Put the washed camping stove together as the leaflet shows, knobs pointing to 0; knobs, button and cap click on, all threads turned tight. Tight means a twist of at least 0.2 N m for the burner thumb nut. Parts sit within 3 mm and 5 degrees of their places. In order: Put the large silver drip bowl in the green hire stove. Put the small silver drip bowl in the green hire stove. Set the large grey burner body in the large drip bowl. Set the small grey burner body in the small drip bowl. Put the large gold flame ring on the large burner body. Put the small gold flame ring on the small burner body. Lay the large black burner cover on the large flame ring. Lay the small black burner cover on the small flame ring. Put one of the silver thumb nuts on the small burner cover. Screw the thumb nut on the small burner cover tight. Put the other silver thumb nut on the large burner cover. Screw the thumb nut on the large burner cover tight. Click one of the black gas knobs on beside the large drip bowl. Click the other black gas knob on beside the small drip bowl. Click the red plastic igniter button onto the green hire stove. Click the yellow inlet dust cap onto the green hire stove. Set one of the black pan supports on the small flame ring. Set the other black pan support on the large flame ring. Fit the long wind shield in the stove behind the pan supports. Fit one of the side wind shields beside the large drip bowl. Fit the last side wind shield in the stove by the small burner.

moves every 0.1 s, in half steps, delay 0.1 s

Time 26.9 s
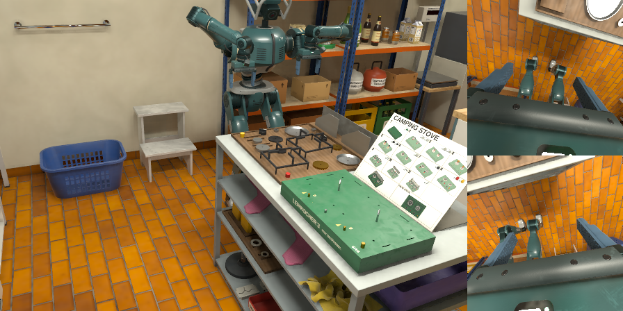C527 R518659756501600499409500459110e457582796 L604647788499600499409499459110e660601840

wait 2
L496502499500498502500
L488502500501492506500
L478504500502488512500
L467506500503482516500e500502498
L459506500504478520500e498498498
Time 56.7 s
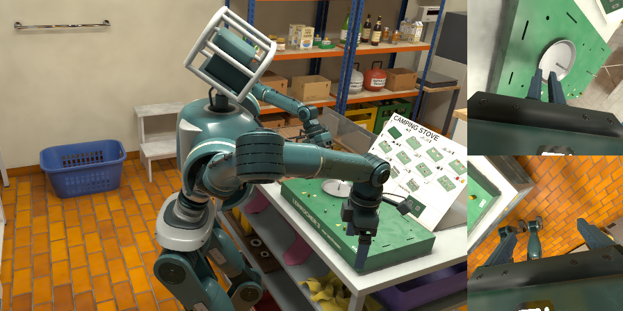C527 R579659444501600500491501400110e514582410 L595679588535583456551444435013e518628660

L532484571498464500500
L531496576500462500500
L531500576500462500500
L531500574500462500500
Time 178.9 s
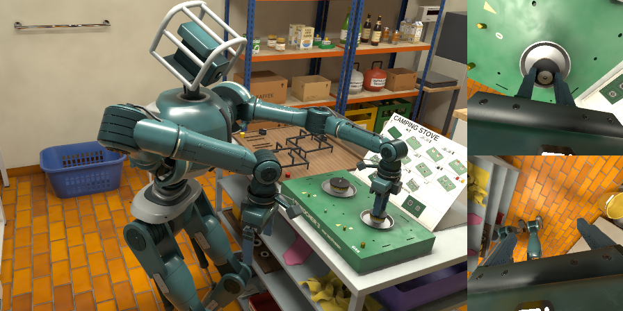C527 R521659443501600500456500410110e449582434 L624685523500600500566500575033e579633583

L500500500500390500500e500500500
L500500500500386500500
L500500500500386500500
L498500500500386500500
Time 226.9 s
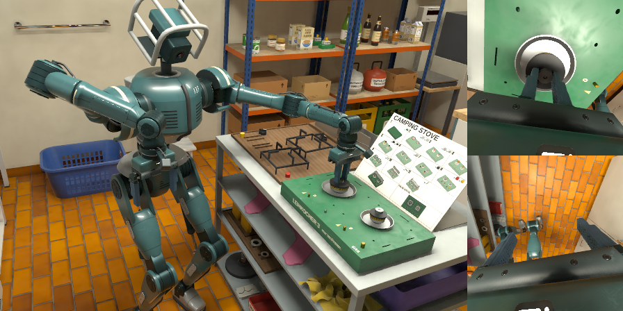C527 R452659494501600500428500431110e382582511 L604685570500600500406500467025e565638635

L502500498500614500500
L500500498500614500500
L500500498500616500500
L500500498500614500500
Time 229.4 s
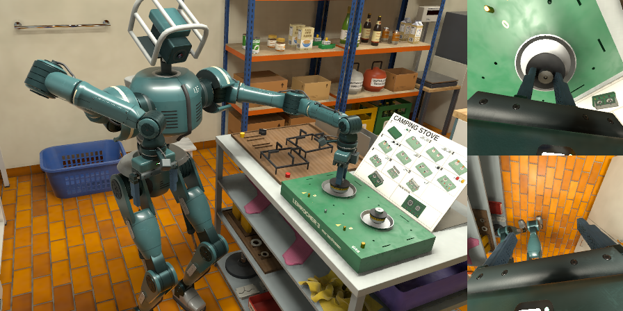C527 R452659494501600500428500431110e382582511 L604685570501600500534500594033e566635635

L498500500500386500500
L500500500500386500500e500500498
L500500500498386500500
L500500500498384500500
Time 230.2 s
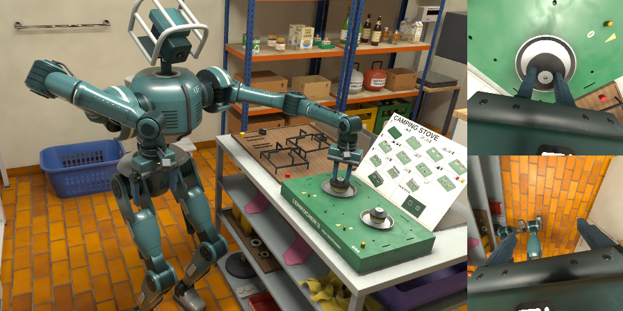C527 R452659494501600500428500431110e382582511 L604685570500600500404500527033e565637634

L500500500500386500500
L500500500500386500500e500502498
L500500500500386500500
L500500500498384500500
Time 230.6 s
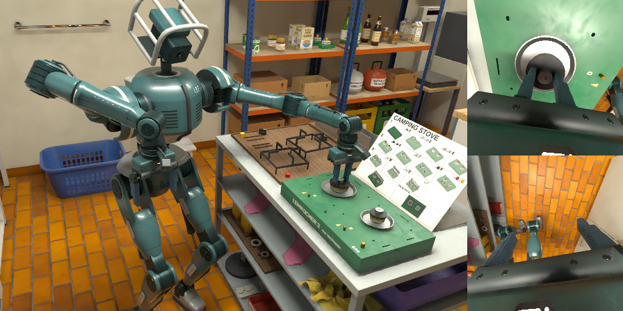C527 R452659494501600500428500431110e382582510 L604685570500600500415500448033e565637634

L500502500498384500500
L500500500500386500500e500500500
L500500498500386500500
L500498500500386498500
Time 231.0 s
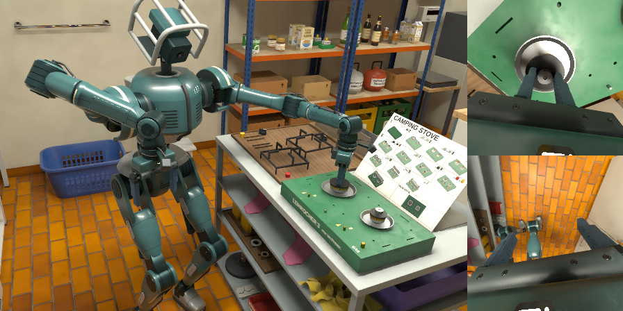C527 R452659494501600500428500431110e382582511 L604685570500600500480500402033e565638634

L500500500500386500500
L500500500500386500500
L500500500500386500500e500500498
L500500500500384498500
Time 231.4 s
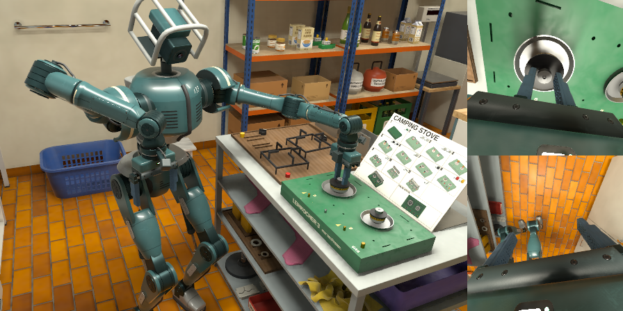C527 R452659494501600500428501431110e382582511 L604685570500600500559500419033e565640633

L500500500498386498500
L500502500498386500500
L500500502500386500500
L500500500500410500500
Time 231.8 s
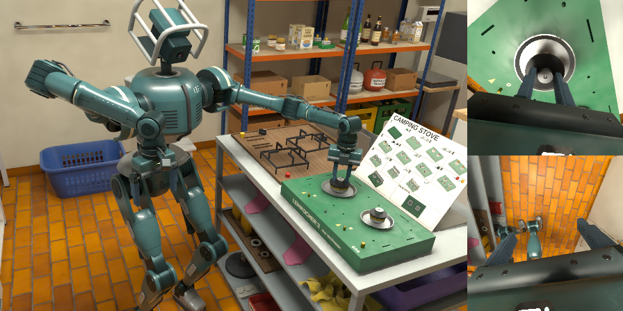C527 R452659494501600500428500431110e382582511 L604685570500600500599500488033e565641633

L500500500500454500500
L500500500
hold
hold
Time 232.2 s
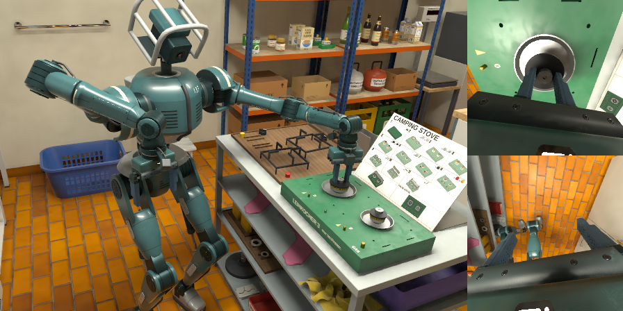C527 R452659494501600500428500431110e382582511 L604685570500600500598500519033e564642633

L500500500500500500467
hold
hold
hold
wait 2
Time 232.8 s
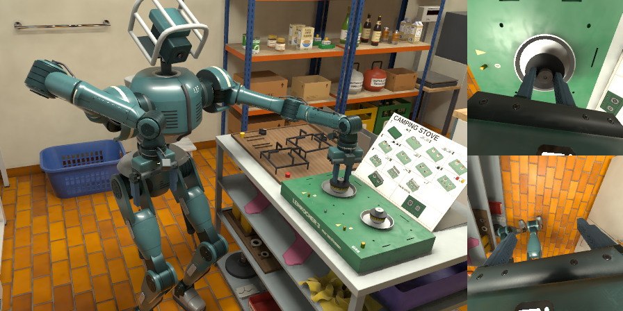C527 R452659494501600500428500431110e382582511 L604685570500600500598500519025e564642633

hold
hold
L500500500500524500500
L500500500500566500500e503490504
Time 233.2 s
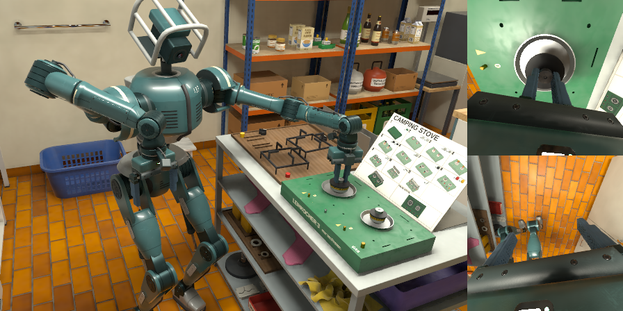C527 R452659494501600500428500431110e382582511 L604685570500600500599500513023e564642633

L500500500500596500500
L500500500500606500500
L500500500500608500500
L500500500500610500500
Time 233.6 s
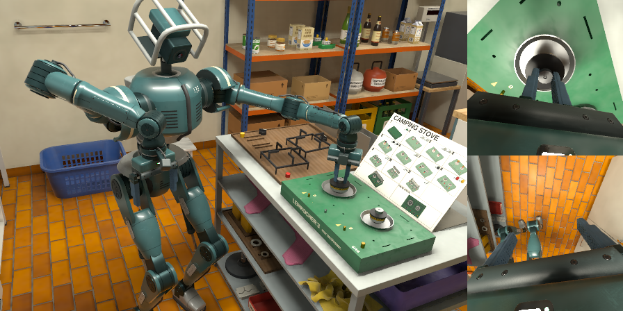C527 R452659494501600500428500431110e382582511 L604685570500600500583500444023e565640634

L502500500502610500500e502490500
L502500500502610500500
L502500500502608500500
L502500500502608500500
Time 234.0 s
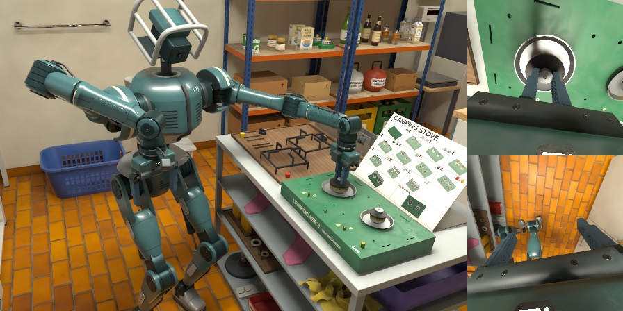C527 R452659494501600500428501431110e382582511 L604685570500600500519500402023e565639634

L502500500502610500500
L502500500502610500500e502490498
L502500498502610500500
L502500498502610500500
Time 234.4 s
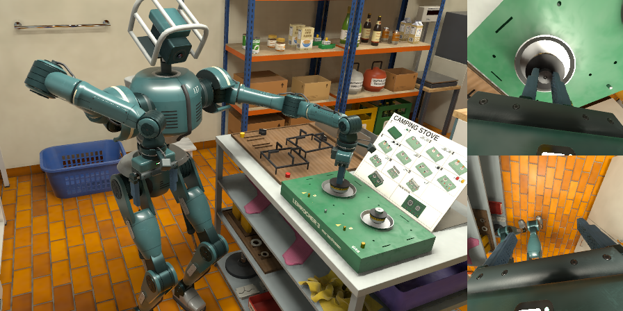C527 R452659494501600500428500431110e382582511 L604685570500600500444500417023e565638635

L502500498502608500500
L502500498500608500500
L502500498500608500500e500490502
L502500498500610500500
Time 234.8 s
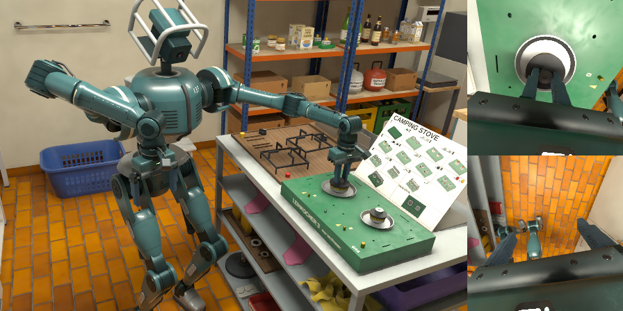C527 R452659494501600500428500431110e382582511 L604685570500600500402500480023e565637635

L500500498500610500500
L500500498500610500500
L500500498500610500500
L500500498500610500500
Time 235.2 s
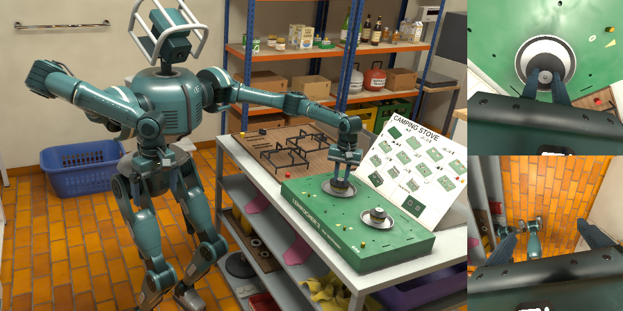C527 R452659494501600500428500431110e382582511 L604685570500600500416500555023e566637635

L500500498500612500500e502492498
L500500498500612500500
L500500500500612500500
L500500500500612500500
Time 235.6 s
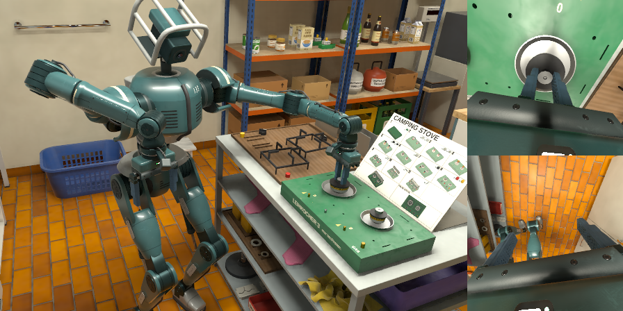C527 R452659494501600500428500431110e382582511 L604685570500600500479500598026e566636635

L500500500500588500500
L502500500500546500500
hold
hold
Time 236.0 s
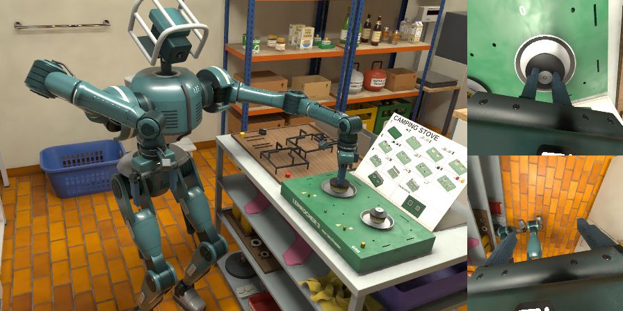C527 R452659494501600500428500431110e382582511 L604685570500600500518500598024e566636634

hold
L500500498500528498500
L500500498500548498500
L500500498500538500500e500490502
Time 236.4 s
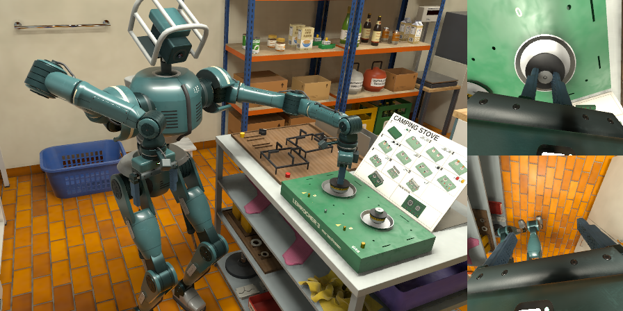C527 R452659494501600500428500431110e382582510 L604685570501600500534500594025e566636635

L500500500
L500500500500504500500
hold
L500500500500502500511
hold
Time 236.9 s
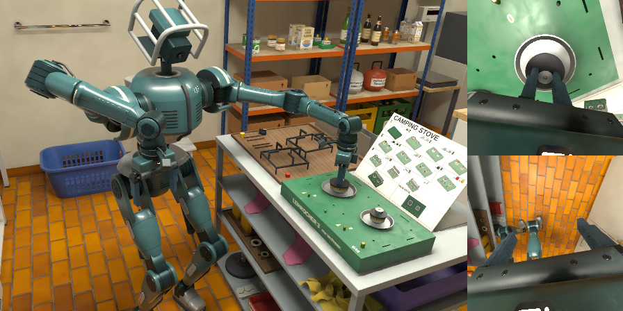C527 R452659494501600500428500431110e382582511 L604685570501600500540500592025e566634635

hold
hold
L500496500
L501478504500498500500
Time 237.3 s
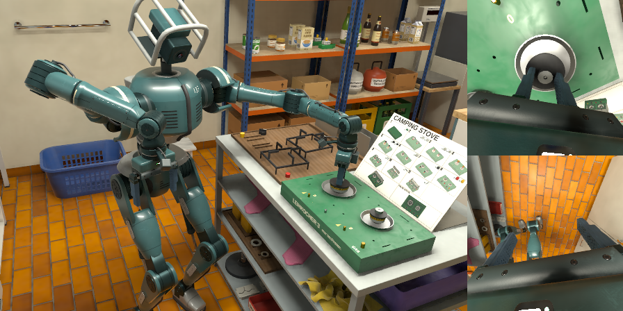C527 R452659494501600500428500431110e382582511 L604685570500600500540500591036e566634635

L502458510500494500500
L504462534500482500500
L505482556500470500500
L508498572500464500500
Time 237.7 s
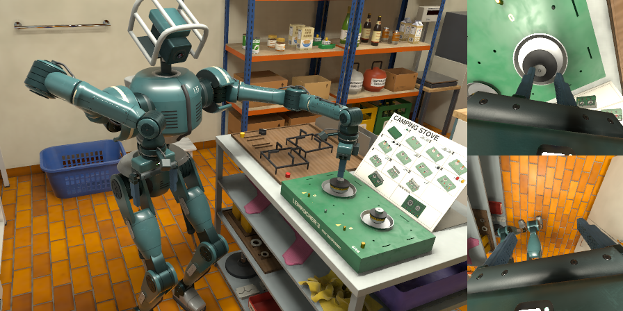C527 R452659494501600500428501431110e382582511 L605678576501600500529500596036e567632641

L508500574500462500500
L508498574500460500500
L508500574500460502500
L508500574500462502500
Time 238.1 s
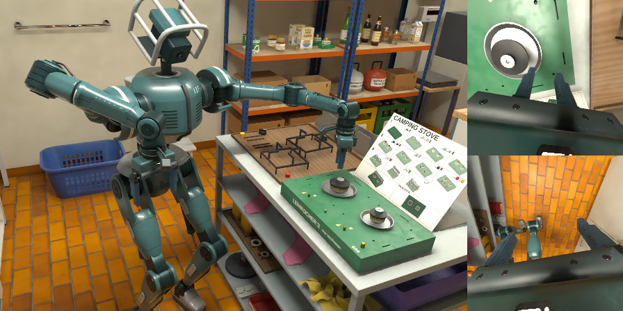C527 R452659494501600500428501431110e382582511 L606678592501600500501500600036e566633655

L508500572500462500500
L508500572500462500500
L508500574500462500500
L508500574500462500500
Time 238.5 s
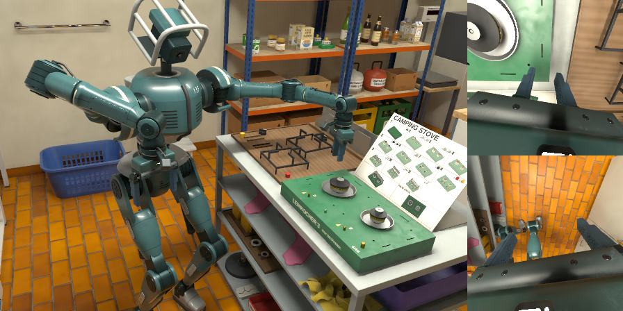C527 R452659494501600500428501431110e382582511 L608678607501600500474500596036e564633668

L508500574500460500500
L508500574500460502500
L508500572500462502500
L508500572500462500500
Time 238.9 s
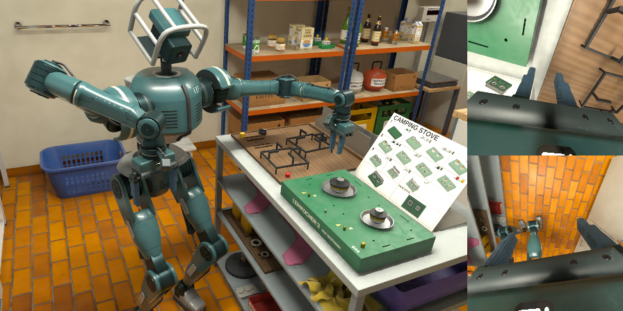C527 R452659494501600500428501431110e382582511 L610678622500600500448500585036e560632679

L508500574500462500500
L508500574500462500500
L508500574500462500500
L508500572500462500500
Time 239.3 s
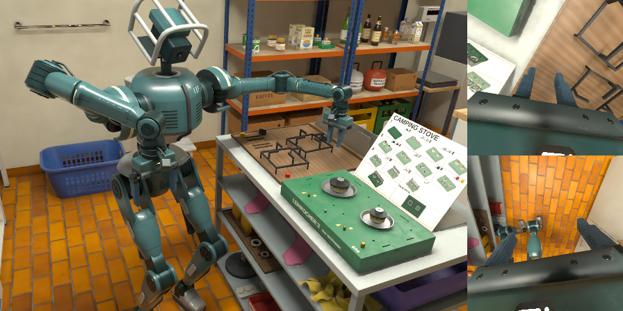C527 R452659494501600500428501431110e382582511 L612678638500600500426501568036e556630688

L508500574500460500500
L508500574502460500500
L508500574502462500500
L508500572500462500500
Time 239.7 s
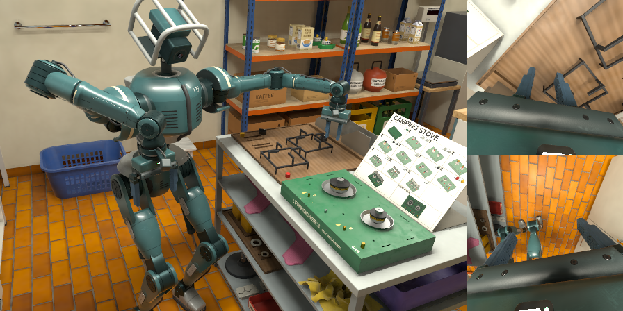C527 R452659494501600500428501431110e382582511 L613678653501600500410500544036e551629695

L508500574500462500500
L508500574500462500500
L508500574500462500500
L508500574500460500500
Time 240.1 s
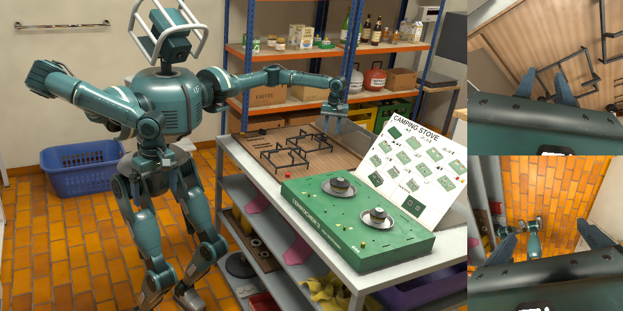C527 R452659494501600500428501431110e382582511 L615678668500600500402500518036e546627700

L508500574500460500500
L508500572500462500500
L508500574500462500500
L510500573500462500500
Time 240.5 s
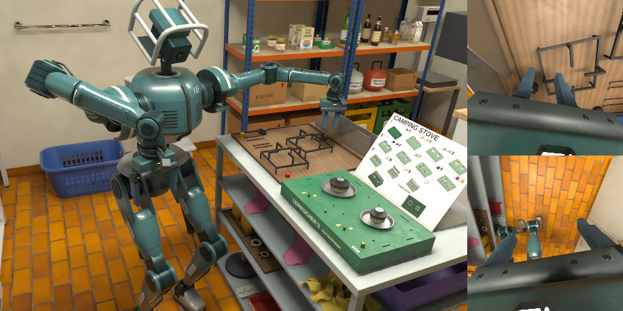C527 R452659494501600500428501431110e382582511 L617678684500600499401500489036e544626703

L510500573502462500500
L508500572502462500500
L508502572500460500500
L508514574500460500500
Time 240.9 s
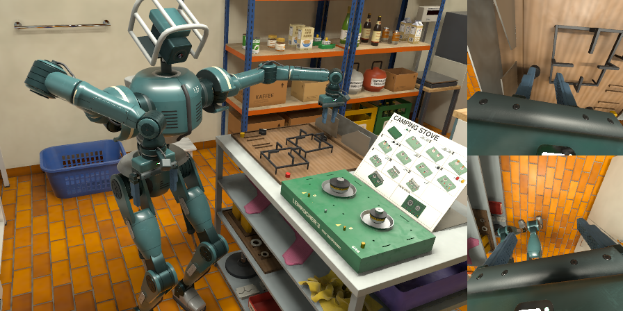C527 R452659494501600500428501431110e382582511 L619678699500600500408500462036e543625703

L507530570500464500500
L506560550502474500500
L503582526502486500500
L502580510
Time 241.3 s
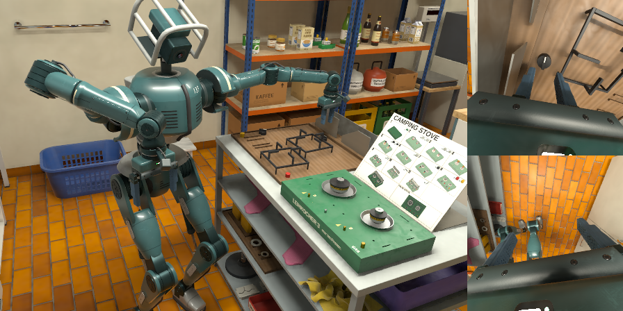C527 R452659494501600500428501431110e382582511 L620690709500600500417500444036e545627701

L501560504
L500532500
hold
hold
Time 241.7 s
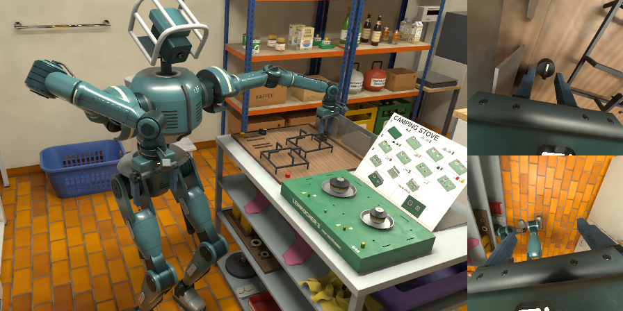C527 R452659494501600500428501431110e382582511 L620698710500600500417500444036e547628700

hold
L498510500497502496484
L496522501497504494500
L494528503
L498524500
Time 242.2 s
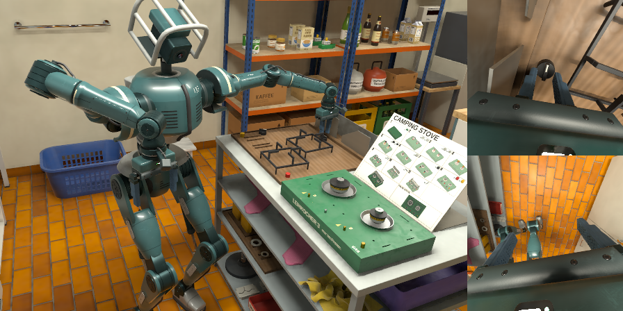C527 R452659494501600500428501431110e382582511 L619701710502600499416501446021e545628701

L498516498
hold
L498514498
hold
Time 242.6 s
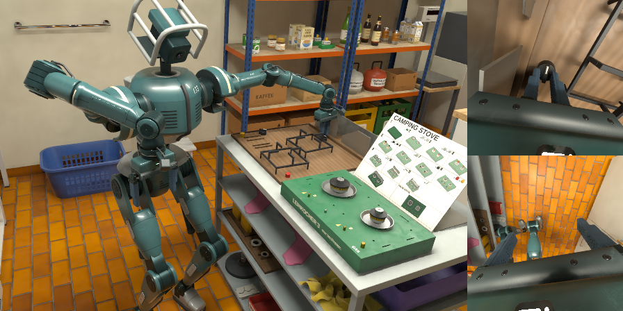C527 R452659494501600500428501431110e382582511 L619702710505600499416504446020e545627701

L498512498499500506497
L498504498501500504500
L498496498502502500500
L498498498509502492500
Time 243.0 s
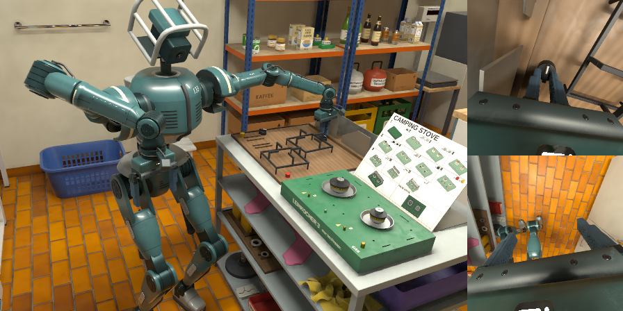C527 R452659494501600500428500431110e382582511 L619701710506600501416505446017e544627702

L500502498514502487500
L500506500512502488500
L502508500508502490500
L500506500505502493500
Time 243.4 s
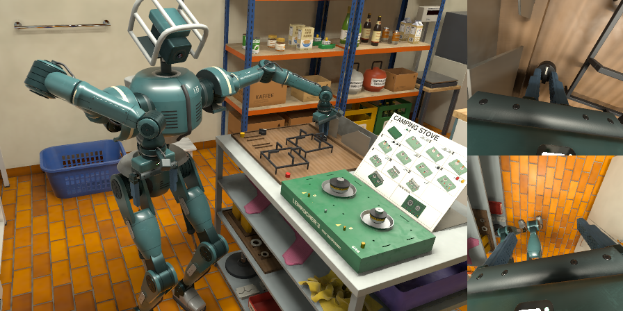C527 R452659494501600500428500431110e382582511 L620702710514599509416517448017e541624705

hold
hold
hold
L500500500500500500483
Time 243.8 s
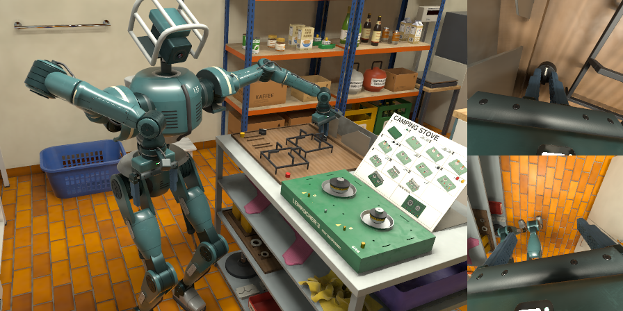C527 R452659494501600500428500431110e382582511 L619703710516598510416519449017e540623706

hold
hold
hold
L502498500
